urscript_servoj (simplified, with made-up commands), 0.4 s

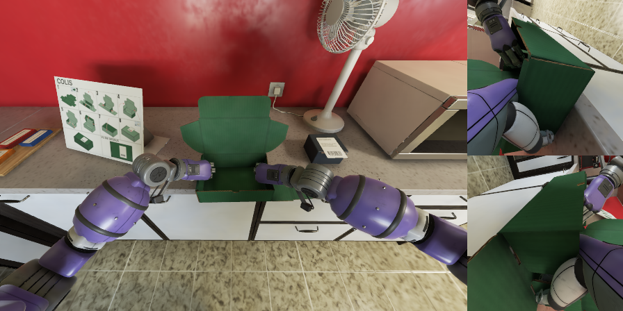R joints 50 51 -59 113 34 -33 -39, 497 -115 911, 73 -7 -68, 8 100 -2, 0, tips 13 33 125, 21 45 124, 4 48 123, -13 47 122. L joints 34 35 -28 111 48 -58 -66, 494 118 911, 62 8 -78, -6 100 5, 4, tips 15 -40 123, 21 -59 124, 4 -60 125, -12 -60 121. Torso joints 492. Base. Head 0 46. Camera 131 0 1386, 69 0 -72, 0 -100 0
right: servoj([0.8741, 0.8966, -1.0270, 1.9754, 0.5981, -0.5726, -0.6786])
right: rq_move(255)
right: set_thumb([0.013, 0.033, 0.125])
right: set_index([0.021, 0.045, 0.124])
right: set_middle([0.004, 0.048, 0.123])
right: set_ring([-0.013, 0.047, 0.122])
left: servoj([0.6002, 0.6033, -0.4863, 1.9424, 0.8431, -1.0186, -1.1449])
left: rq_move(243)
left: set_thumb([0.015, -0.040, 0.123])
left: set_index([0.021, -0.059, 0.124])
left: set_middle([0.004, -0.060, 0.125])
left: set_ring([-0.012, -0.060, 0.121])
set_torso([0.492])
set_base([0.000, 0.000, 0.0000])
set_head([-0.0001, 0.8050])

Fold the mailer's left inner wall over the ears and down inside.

right: servoj([0.8751, 0.8928, -1.0265, 1.9705, 0.5961, -0.5730, -0.6787])
right: set_thumb([0.015, 0.050, 0.120])
right: set_index([0.020, 0.039, 0.122])
right: set_middle([0.004, 0.047, 0.123])
right: set_ring([-0.012, 0.043, 0.120])
left: servoj([0.5043, 0.6225, -0.4780, 1.9633, 0.7871, -0.8482, -1.2257])
left: rq_move(255)
left: set_thumb([0.017, -0.054, 0.117])
left: set_index([0.021, -0.052, 0.122])
left: set_middle([0.005, -0.055, 0.123])
left: set_ring([-0.012, -0.057, 0.120])
set_base([0.000, 0.000, -0.0002])
